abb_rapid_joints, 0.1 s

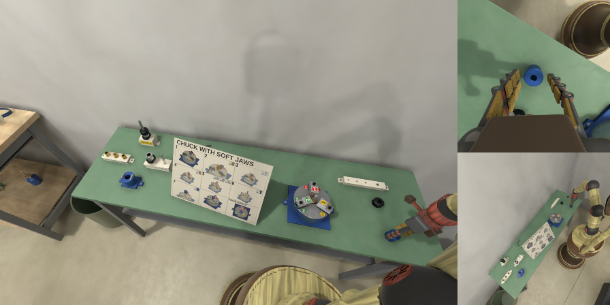R joints 47 22 38 87 0 33 102, 415 -416 50, 0 -1 -100, -51 86 0, 60. Torso joints 319. Base. Camera 49 201 922, 58 13 -81, 21 -98 0
MoveAbsJ [47.3,22.2,37.8,86.7,-0.2,32.8,102.0], vmax, fine, tool0;
g_MoveTo 60.1;
Set_torso [319.5];
Set_base [0.0,0.0,0.0];

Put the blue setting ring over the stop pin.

MoveAbsJ [47.3,22.3,37.9,86.7,-0.2,32.7,102.0], vmax, fine, tool0;
g_MoveTo 30.1;
Set_base [-0.1,0.0,0.0];
